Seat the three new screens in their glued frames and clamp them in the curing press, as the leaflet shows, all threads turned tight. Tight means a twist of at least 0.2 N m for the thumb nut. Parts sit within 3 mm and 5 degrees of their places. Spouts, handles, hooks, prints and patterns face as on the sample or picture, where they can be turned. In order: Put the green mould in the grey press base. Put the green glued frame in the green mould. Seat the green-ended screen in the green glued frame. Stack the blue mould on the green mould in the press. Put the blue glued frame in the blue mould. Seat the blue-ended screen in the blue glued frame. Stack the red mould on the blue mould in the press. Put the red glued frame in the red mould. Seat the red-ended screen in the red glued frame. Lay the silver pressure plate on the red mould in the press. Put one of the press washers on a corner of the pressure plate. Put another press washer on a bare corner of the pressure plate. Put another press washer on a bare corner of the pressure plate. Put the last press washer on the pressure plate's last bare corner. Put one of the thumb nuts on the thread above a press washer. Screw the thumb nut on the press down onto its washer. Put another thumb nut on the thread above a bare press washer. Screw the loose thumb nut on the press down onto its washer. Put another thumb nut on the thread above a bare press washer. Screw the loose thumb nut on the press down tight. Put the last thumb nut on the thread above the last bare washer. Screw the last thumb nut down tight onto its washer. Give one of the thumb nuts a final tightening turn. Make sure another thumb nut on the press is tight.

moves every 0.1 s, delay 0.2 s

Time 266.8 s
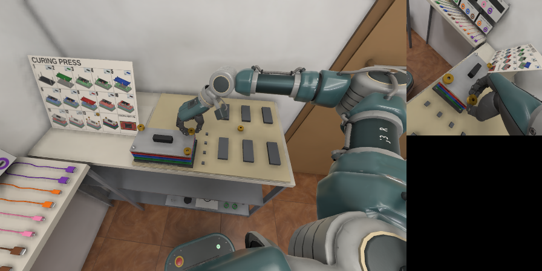C554 R489616341500600500400500510022t515528625i525564626m506565626r490543556l478542551e588553313 E483553

R499500498500536500500t501502500i499497499m500495498
R499499498500538500500t501503499
R500499499501541500500i499497499m499494498
R500499499501547500500
R499499498500554500500t500500499i499500499m499496498e471555515
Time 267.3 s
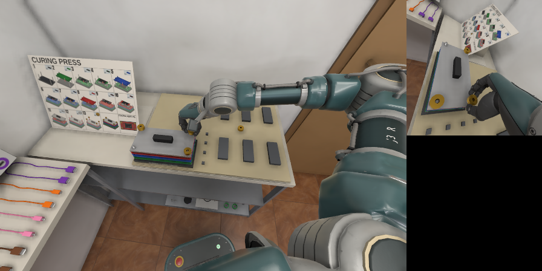C554 R489616340500600500430500571021t516528624i525563626m506565626r490543556l478542551e587553313 E483553

R499499498500558500500t499495500i499506499m500501498r500499502l500499501
R501500498500557501500i499507499m501503498r501497503l500500503
R499499498501517500500t500496500i499506499m501503498r500498506l500499504
R499500498500470498500t500499500i500502500m501503500r500499504e529492488
R502500498500447498500m500502501r500500503l501497504
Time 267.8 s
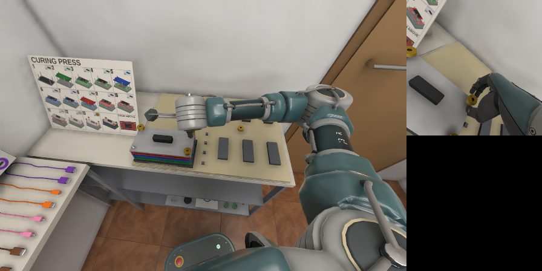C554 R489615340499600501500499600030t515524624i523569625m506567624r490540559l478541554e572570321 E483553

R502500498500443499500m500502502r500500502l501498503e544483476
R500500499500448500500r500500502l501499503e532481481
R499499499500454501500r500500502
R499499499500458501500r500500502l500500502
R499499499500459501500r500500502l500500501
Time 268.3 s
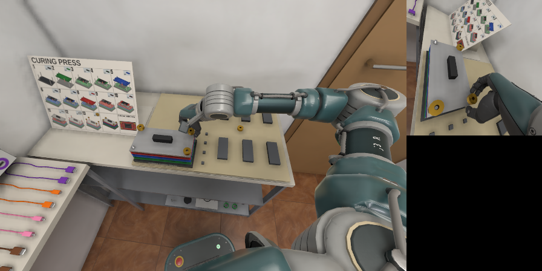C554 R489616340501600500425500566031t515524624i523570625m506570625r490540564l479539558e588563313 E483553

R499499500500460500500
R499499500500461500500
R499499500500458500500e484514510
R499499499500454500500e477521513
R500500499500450500500
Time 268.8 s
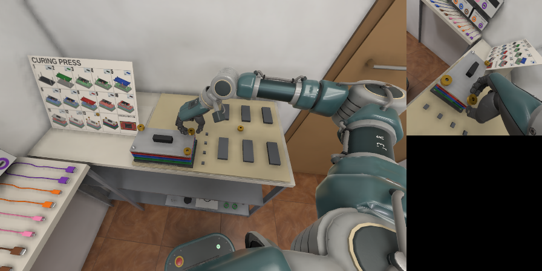C554 R489616341500600500400500497031t515524624i523570625m506570625r490540566l479539559e588562312 E483553

R500500499500446500500
R499500499500443499500t500504500i500497500m500495500
R498499499500441499500
R499499500501440499500t500504500i500497500m500495500e448496518
R499500499501440499500t500504501i500497501m500497500e451480516
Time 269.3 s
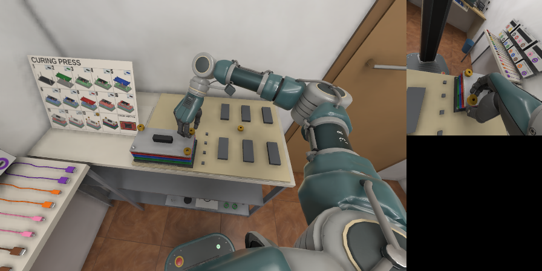C554 R489616341500600499458499409026t515526624i523568625m506566625r490540566l479539559e564569324 E483553

R499499499501463499500i500497501m500499500e471473510
R500499499501510499500t500502499i500501500m500498499e506483501
R502500499500545499500t500508497i500497498m500496498r500501498l500500499
R503500499500558500500t501511496i499496498m500495498r500500497l501500497
R501499499500560501500m500494498r500500497
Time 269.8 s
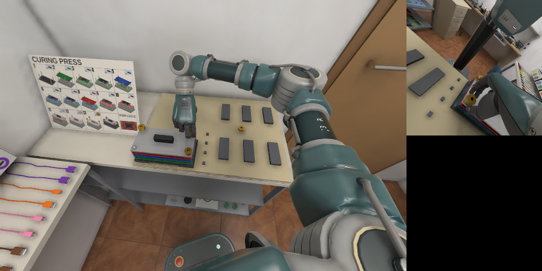C554 R489615341500600500490500401023t515528625i523566626m506564625r490540566l479539559e556561328 E483553

R500499498500560501500t503514496i499495499m500491497r500500497l501501497
R500499498500558500500r500500497l501501497
R499499498500553500500t504515496i500494498m499489496r500500497e538491479
R499499498500549501500r500500497l500500498
R499499498501545501500r500501497l500500498
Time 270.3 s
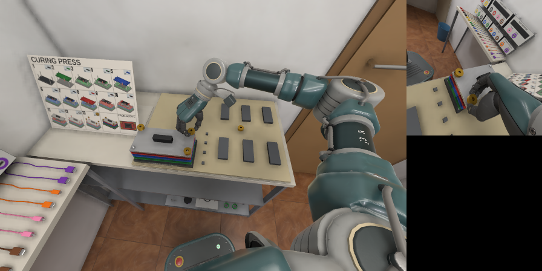C554 R489615341501600500405501470020t514530624i523564625m506564625r490540560l479540555e583561316 E483553

R499499497501541501500l500500498
R499499497500539501500
R499499497500540501500t502514496i499494499m500491496r499501498l500501499e504513495
R498499497500542500500e499529498
R498499498501544500500e490539502
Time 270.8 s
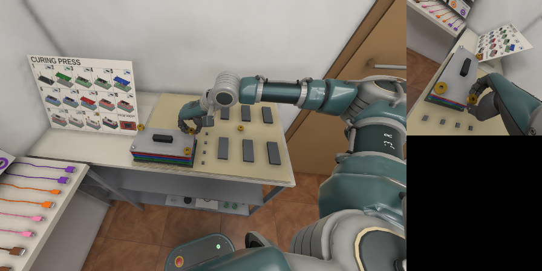C554 R489615341500600500408500538019t516530624i524564624m506564625r490541557l479540552e590558311 E483553

R498499498501550500500t502513496r500502499l500501499e477534510
R498499498501556501500t501509498i499496499m500493498r500501499
R498499498501559501500t500503499i500499499m500498499r500499500
R498498498501556501500t500499500i500501500m500501500l500499501
R498498498501536500500t500499500i500501500m500501500
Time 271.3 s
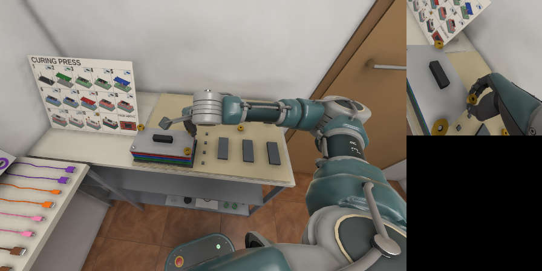C554 R489616340500600500474500596020t515530624i524565625m506564625r490543556l478542551e581574315 E483553

Rt501498500i500502500m500501500
Rt501498500i500503500m500501500
Rt500498500m500502499
R499499499500497500500t500498500
R499500500500476500500i500499500
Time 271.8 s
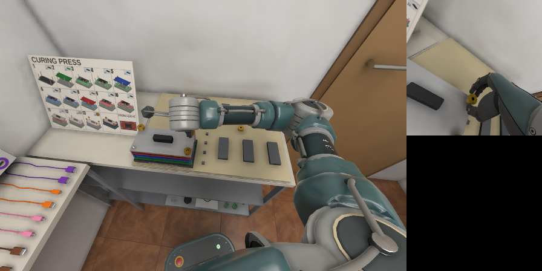C554 R489616340500600500515500599026t515527624i524568625m506568626r490541556l478541552e566580321 E483553

R500500500500454500500i500500501m500501500r500499502l501499502e546483483
R502499498500444500500t500499500r500499506l501499505
R501498498500443500500t500499500i500501500r500499505l501499505
R499499499501448501500e533480482
R499499500501454501500t500499500r500501504l500500502
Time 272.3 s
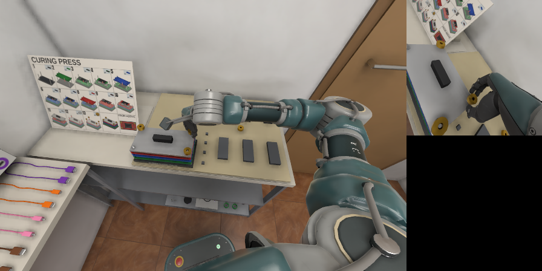C554 R489616340501600499451501587029t515526624i524569626m506569625r490540560l478539555e581574315 E483553

R499498500500457501500l500500502
R499499500500458501500r500500502
R500499500500459501500r500500502l501500502
R500499500500457501500
R499499500500454500500r500500501
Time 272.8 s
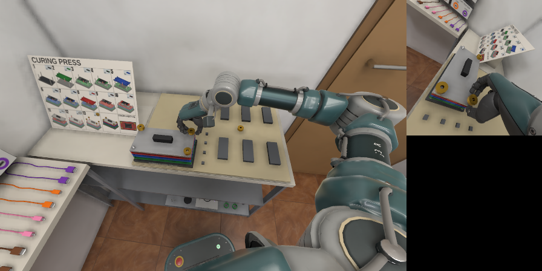C554 R489616340500600500402501522030t515525624i524569625m506569625r490540565l478539559e590568310 E483553

R499500499501451500500
R499500499501447500500
R499499499500443500500t500501500i500498500m500498500e455503523
R499499499500441499500t500504500i500495500m500496500
R499499499501441499500m500496500e449495520
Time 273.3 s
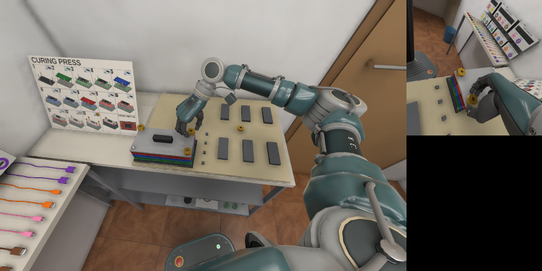C554 R489616341500600500431499428029t515525624i524569625m506569625r490540566l479539560e572571320 E483553

R499500499501441499500i500496500m500496500e452484517
R499499499501446499500t500498500i499500500m501500500e457478514
R500499499500485499500t500505499i499497499m500498499r500500499l500500499
R501500499500530499500t501511497i499494498m500496498r500500497l500500497e522500495
R503501499501554500500t501516496i499491498m500493498
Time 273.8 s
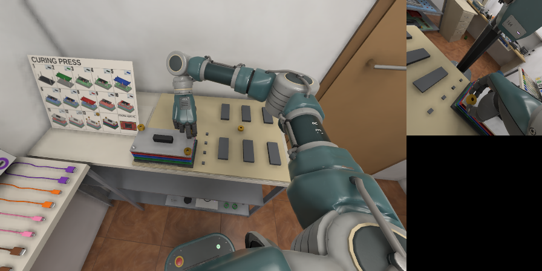C554 R488615341499600500512500401024t515527624i524566626m506565625r490540566l479539560e553565327 E483553

R501500499501559500500t502513496i499493498m500495498r500500497l501500497e549502484
R500500498500560500500t504514496i499493498m500494498r500500497l501501497
R500500498500559500500e548496478
R500499498500556501500r500500497l500500498
R500499498500552501500l500500498
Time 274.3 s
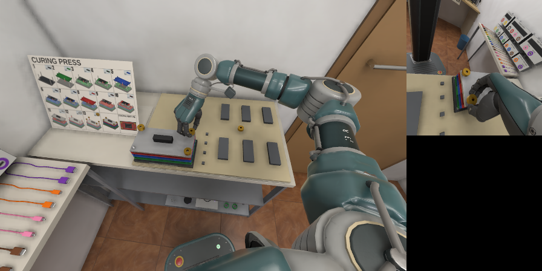C554 R489616341501600500423500436019t513530623i524564625m506564624r490540561l479540555e573566321 E483553

R500500497500548501500t505513496r500501497l500500498
R499499497501544501500
R499499497500541500500m500493497r500501498l500501498
R499499497500540500500e505506495
R498499497501542500500e500523497
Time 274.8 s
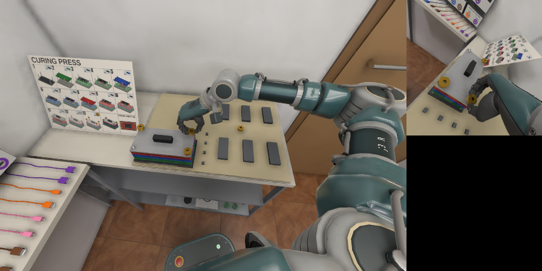C554 R489616341500600500402500520019t515530623i524564625m506564625r490541558l479540553e589562311 E483553

R498499497501544500500i498492498r499501499l500501499e491538500
R498499497501549500500e478538507
R498499497501555500500t503511497i498493498m499494498
R497499498501559501500t501504499i500497499m500498499
R497499498501557501500t499500500i501500500m500501500r501499501l500499500e448517521
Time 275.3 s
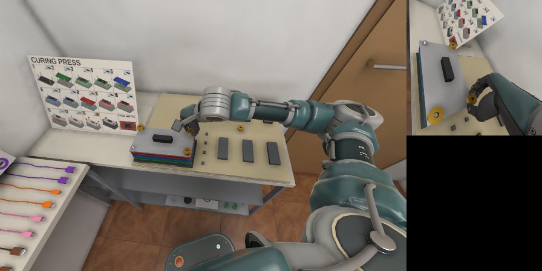C554 R489616340500600499450501586019t516530623i524565625m506564624r490542556l478542551e585574312 E483553

R498499498501520500500t500499500i501501500e482496510
R499499499501473499500t501498500i500502500m500501500
R501499498500449499500t501498500i500503500m500501500
R501499498500444500500
R499498499501447500500
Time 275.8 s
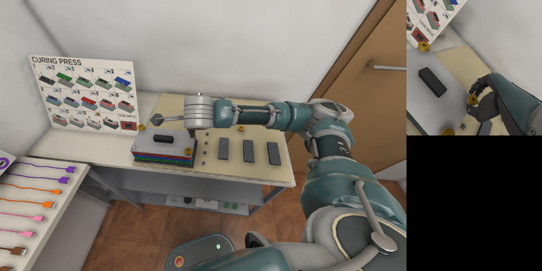C554 R489616340500600500475501597024t515528624i524566625m506566625r491541557l478541551e576578317 E483553

R498498500501452501500
R498499499500455501500m501500499
R499499500500456501500
R500499500500456501500i500501500r500500501l501500501
R500499499500455501500
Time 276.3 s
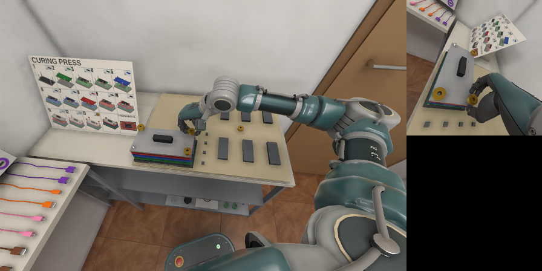C554 R489616341501600500405501531027t515527623i525568625m507568624r491541557l478541551e590571310 E483553

R499499499501452500500t500499500i499501500m499501501r499500503l501498503
R499500499501449500500r499500503
R499500499500445500500r500500503
R499499499500442499500t500500501i500497500m500498501r500499506l500500506
R499499499500441499500t500502501i500495500m500496500e450496523
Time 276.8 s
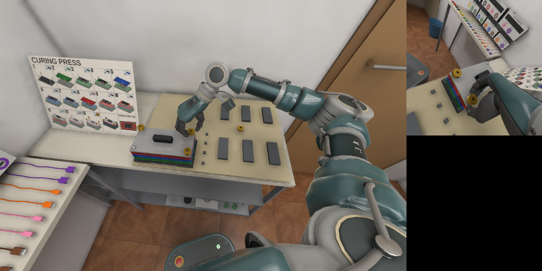C554 R489616341500600500412500452028t515526623i524569625m506569625r490541560l479539554e581573315 E483553

R499500499500441499500t500503501m500495500
R498499499501440499500t500504500i500496500e452478518
R499499499501444499500t500503499i500499499m500498499e460463515
R500499500500466499500t501510497i499496498m500497498r500501498l500500498e474472509
R501499499500488499500t501514495i499493497m500494497r500500497l501500497
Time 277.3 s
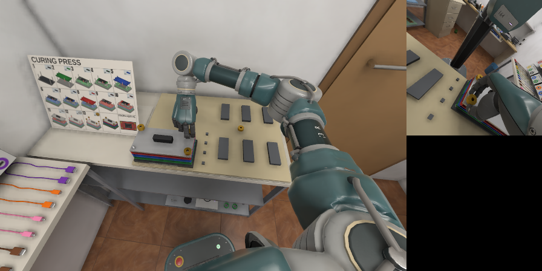C554 R488616340500600500503500400022t515528625i524565626m506564625r490540566l479539559e556569326 E483553

R501500499t500509498i499495499m500496499r500500497
Rt500510498i499494499m500495499r500500497l501501497
R500499499501504499500t501513497i499493499m500494498r500500497e501497500
R500500499501525500500t502515495i499492498m500493497r500500497l500500498e517491498
R500500499500547500500t502514496r500500497l500500498
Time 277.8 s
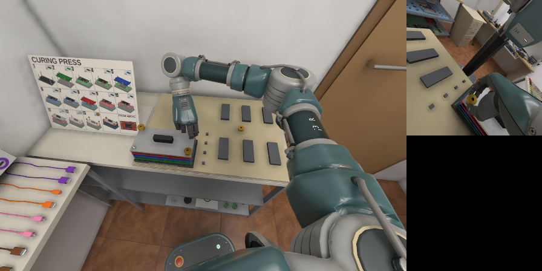C554 R489616341501600500521500402020t515530624i524564625m506564625r490540561l479540555e550562328 E483553

R501500498500557501500t502512496i499493498m500494498l500500498
R501500498500560501500t503512497i499494498r500501497l500501498
R500500498500560501500l500501498e552501479
R500500498500559501500
R500500498500555501500
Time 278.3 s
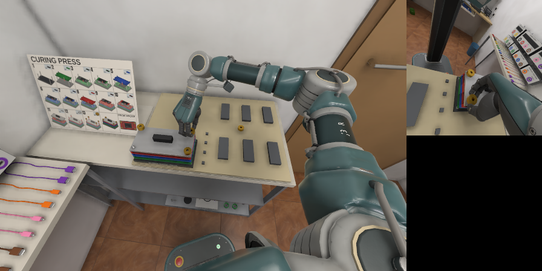C554 R489615341500600500438500422019t514530624i524564625m506564625r490541558l479540552e568561324 E483553

R500500498500550501500t504512497r499501499l500501499e533492480
R499500497500546500500
R499499497500542501500
R499499497500538501500t504511497r500502499
R499500497500537500500e506504495
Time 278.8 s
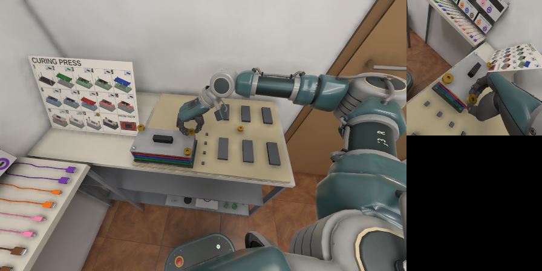C554 R489616341501600500400501505020t514530624i524564625m506564625r490542556l478542551e587558313 E483553

R498500497500539500500e503520497
R498499497501541501500e495531500
R498499497501545500500e487537505
R498500498500551500500
R498500498500555501500t502507498i499496499m500496498
